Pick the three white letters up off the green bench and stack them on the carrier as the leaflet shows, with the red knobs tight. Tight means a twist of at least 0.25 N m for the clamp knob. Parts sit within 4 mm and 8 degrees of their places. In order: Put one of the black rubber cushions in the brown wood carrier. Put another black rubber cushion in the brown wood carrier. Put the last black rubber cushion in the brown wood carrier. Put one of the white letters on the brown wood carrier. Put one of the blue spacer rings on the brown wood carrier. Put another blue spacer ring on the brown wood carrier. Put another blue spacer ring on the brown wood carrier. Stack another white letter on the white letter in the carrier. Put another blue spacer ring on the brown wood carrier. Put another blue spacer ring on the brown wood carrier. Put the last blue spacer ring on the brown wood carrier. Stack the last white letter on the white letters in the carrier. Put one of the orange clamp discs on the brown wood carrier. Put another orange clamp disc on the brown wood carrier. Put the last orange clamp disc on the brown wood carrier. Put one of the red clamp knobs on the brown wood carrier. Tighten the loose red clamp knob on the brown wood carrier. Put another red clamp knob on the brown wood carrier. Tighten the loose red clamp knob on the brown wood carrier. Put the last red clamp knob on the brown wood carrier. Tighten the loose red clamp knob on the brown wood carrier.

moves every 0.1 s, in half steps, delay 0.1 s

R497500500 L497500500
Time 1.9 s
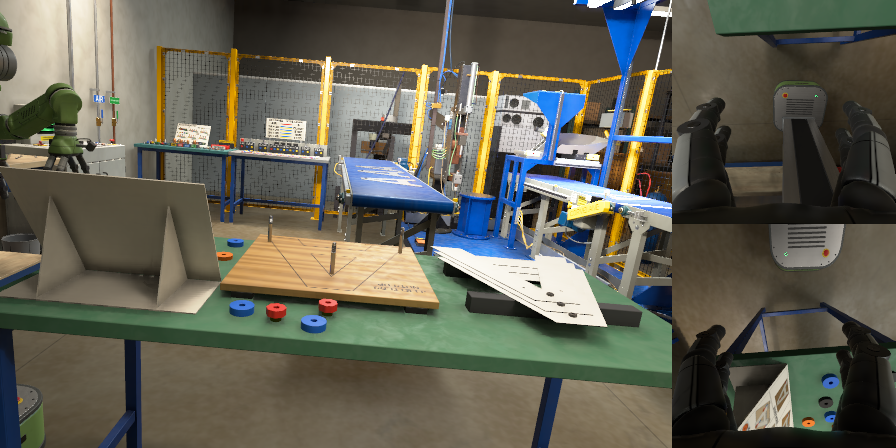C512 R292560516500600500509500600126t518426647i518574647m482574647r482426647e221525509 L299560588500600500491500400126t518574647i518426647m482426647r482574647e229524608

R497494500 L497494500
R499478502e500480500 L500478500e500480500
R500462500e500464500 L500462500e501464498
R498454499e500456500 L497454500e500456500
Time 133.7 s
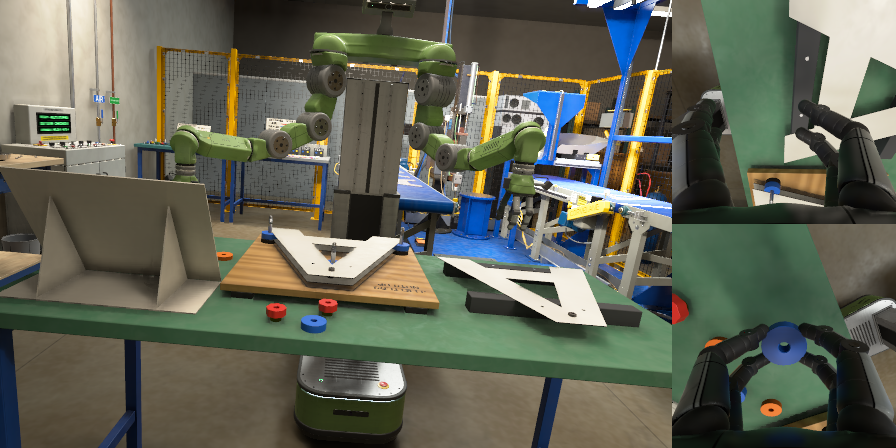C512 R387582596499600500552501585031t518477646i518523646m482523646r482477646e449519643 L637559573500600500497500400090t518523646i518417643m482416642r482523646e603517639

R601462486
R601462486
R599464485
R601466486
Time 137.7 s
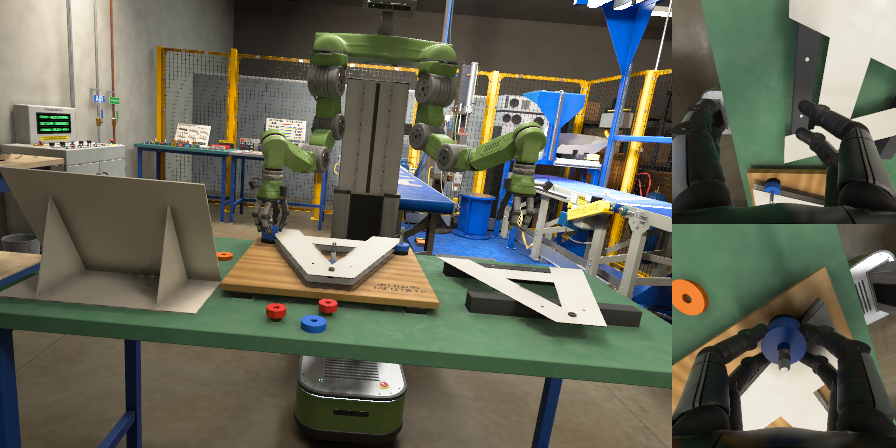C512 R455580585500600500552500585034t519475646i518525646m482525646r482475646e481530657 L637559573500600500497500400090t518523646i518417643m482416642r482523646e603517639

R499478502t500494500i500506500m500506500r500494500
R500454503t500488500i500513500m500513500r500488500
R498436503500498500500t500485500i500516500m500517500r500484500
R494434501500486500500t500487500i500514500r500486500 L500498503
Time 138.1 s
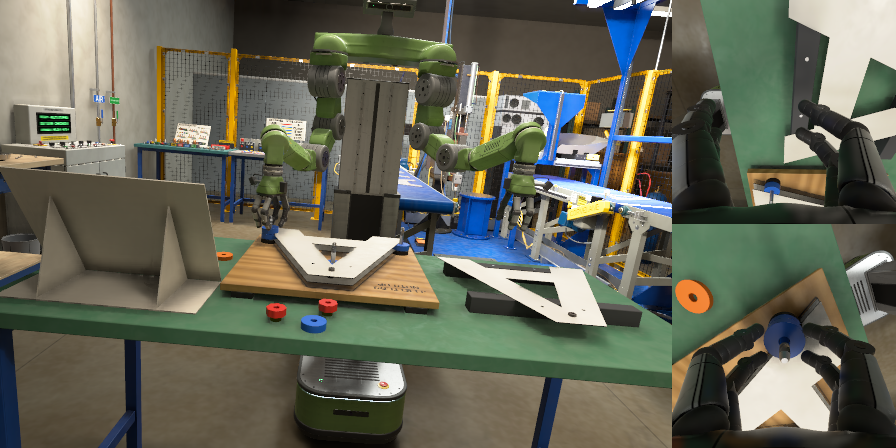C512 R454575585500600500552500585046t519469646i518531646m482531646r482469646e481528656 L637559573500600500497500400090t518523646i518417643m482416642r482523646e603517639

R487444497501470498500m500508500
R468458492501450498500
R449472487500436500500
R438482484499426502500
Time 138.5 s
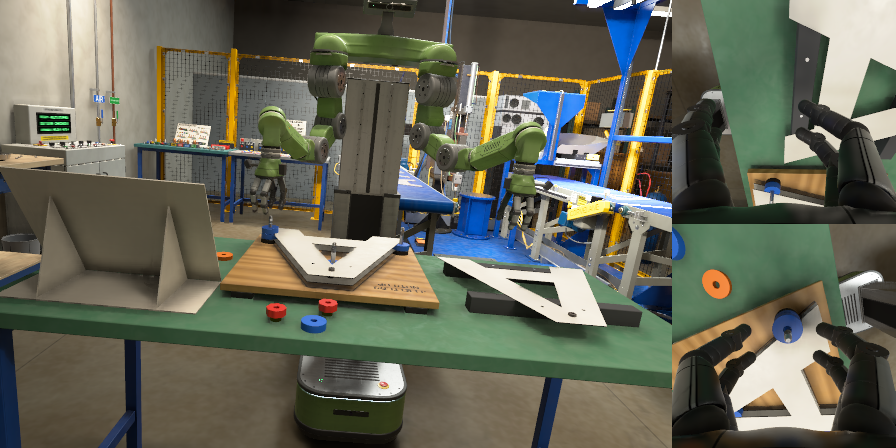C512 R451563584501600500532500595072t519456646i518544646m482544646r482456646e479521653 L637559573500600500497500400090t518523646i518417643m482416642r482523646e603517639

R434486483499422502500
R440486485500428500500
R448488489499440502500
R461496492499458502500
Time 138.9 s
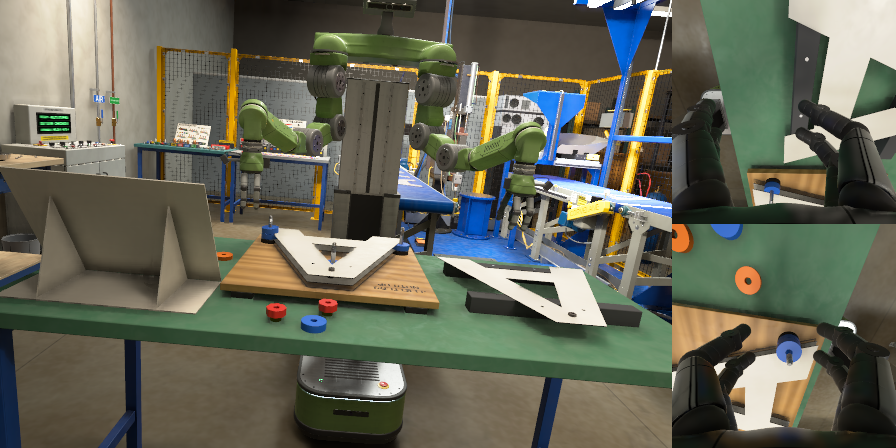C512 R438559580501600500478500598073t519456646i518545646m482544646r482456646e473514646 L637559573500600500497500400090t518523646i518417643m482416642r482523646e603517639

R475500496499478502500
R488500498499492502500
hold
R500500503
